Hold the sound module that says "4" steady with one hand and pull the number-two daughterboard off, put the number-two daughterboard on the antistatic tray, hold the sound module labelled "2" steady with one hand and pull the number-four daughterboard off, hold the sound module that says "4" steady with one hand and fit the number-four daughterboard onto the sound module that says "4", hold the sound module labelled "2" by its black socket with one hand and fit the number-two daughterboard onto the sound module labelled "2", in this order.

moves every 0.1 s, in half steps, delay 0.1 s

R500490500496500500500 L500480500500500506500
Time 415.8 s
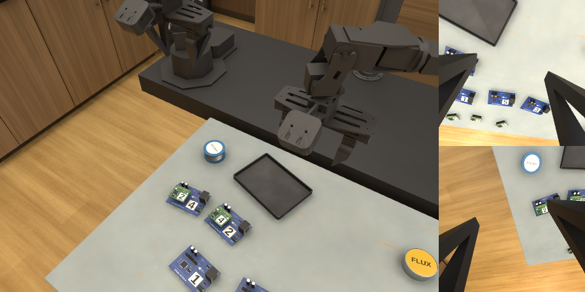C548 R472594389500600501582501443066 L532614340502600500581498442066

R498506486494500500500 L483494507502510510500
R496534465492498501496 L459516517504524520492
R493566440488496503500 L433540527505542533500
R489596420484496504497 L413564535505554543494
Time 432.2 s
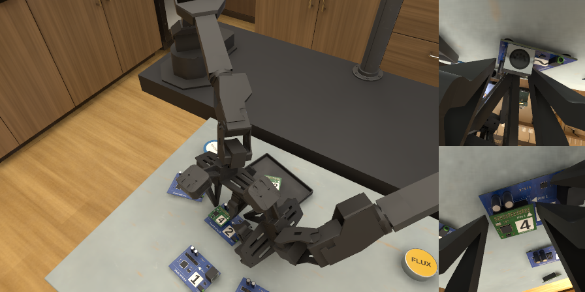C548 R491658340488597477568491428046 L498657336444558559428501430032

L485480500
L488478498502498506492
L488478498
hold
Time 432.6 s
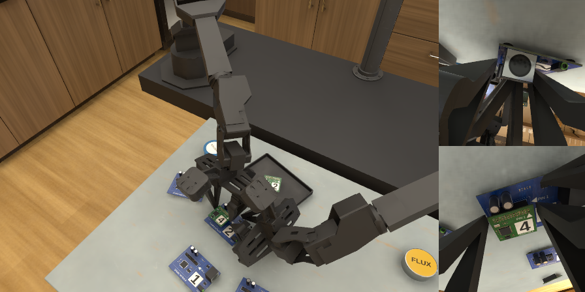C548 R490658340488597477568491428046 L497657336444557559428502430024

L490478497500500504500
L492480497
L500496496496502502500
L510520494494504496500
L524556495492504490500
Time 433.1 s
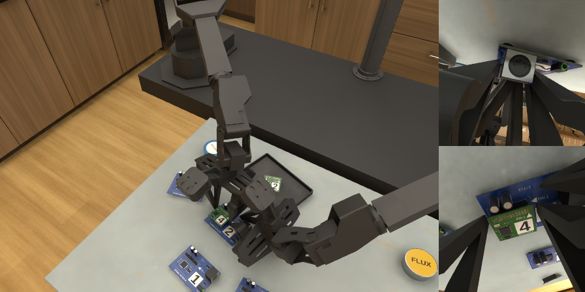C548 R490658340488597477568491428046 L498657336444558559428501431024

L536586494491506484485
L539594495491506482500
L539594495
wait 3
R499484487493500499481
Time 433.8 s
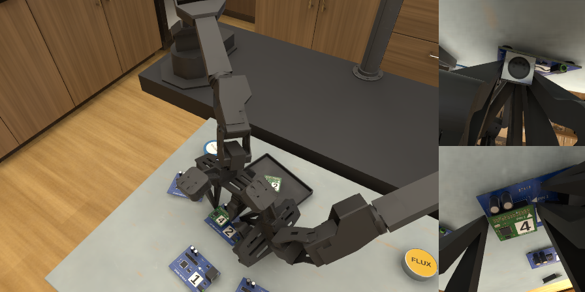C548 R490658340488597477568491428046 L498657336444558559428501431018

hold
hold
L539594495
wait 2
R493456483488502496500
R488428477480502493500
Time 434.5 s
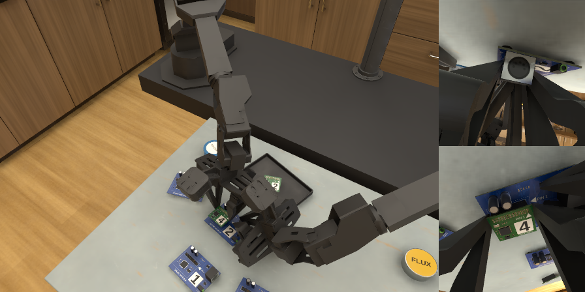C548 R491658340488596476569491428039 L498658336444558559428501431018

R486416476475502491500
R482408473473502492500
R483410474480502498500
R483412474489504505500
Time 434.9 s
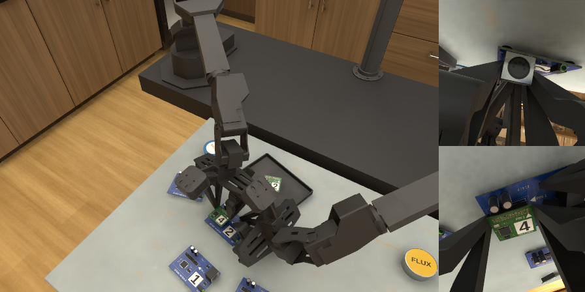C548 R491658340491596474568487428039 L498657336444558559428501431018

R484414476495504509500
R484420476496502512500
R487432477491502504500
R495446483483500496500
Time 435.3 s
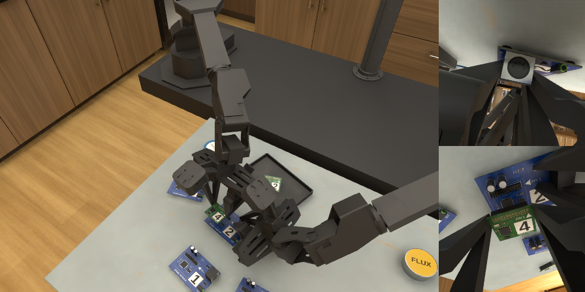C548 R488652338486596476568492427039 L498657336444558559428500431018

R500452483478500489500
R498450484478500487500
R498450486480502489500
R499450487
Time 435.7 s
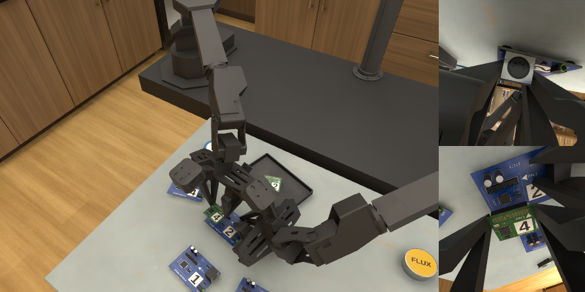C548 R488652338490595471568485428039 L498657336444558559428501431018

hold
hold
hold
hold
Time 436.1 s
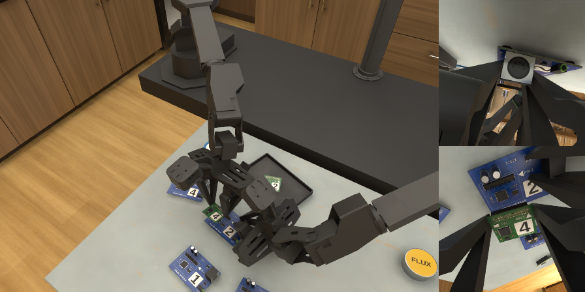C548 R488651337491595469567483428039 L498657336444558559428501431018

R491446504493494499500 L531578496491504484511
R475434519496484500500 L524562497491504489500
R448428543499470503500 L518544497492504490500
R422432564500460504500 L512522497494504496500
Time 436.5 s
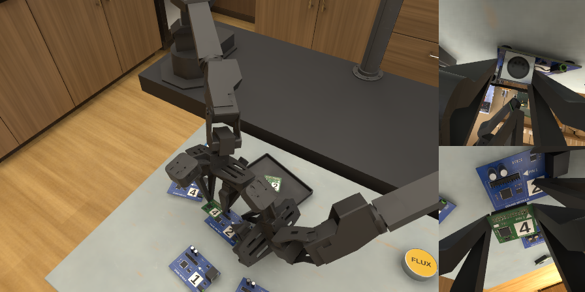C548 R486648340493595470574485434039 L498657336444559559428501431029

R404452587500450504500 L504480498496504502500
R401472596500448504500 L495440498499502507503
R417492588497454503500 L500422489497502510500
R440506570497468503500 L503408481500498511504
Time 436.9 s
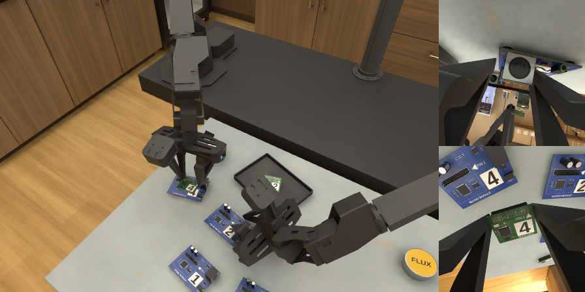C548 R470646355498596473590490458039 L499657336445559559427501431032

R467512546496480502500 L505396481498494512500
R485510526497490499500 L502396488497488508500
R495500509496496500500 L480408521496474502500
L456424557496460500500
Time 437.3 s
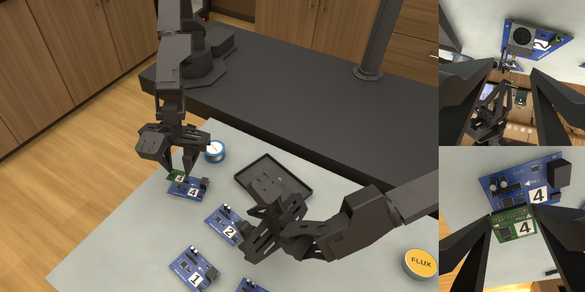C548 R466652362500597475594492466039 L500649333442560555432502427036

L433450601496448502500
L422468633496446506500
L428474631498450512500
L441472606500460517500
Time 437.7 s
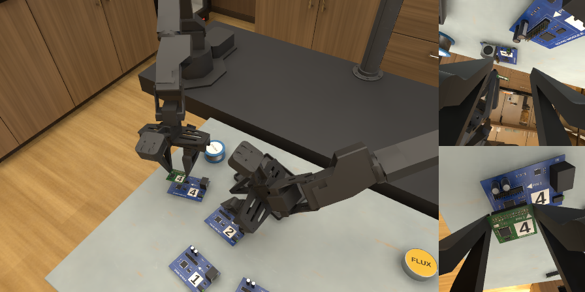C548 R466652362500597474594492466039 L490648350431562536457504410036

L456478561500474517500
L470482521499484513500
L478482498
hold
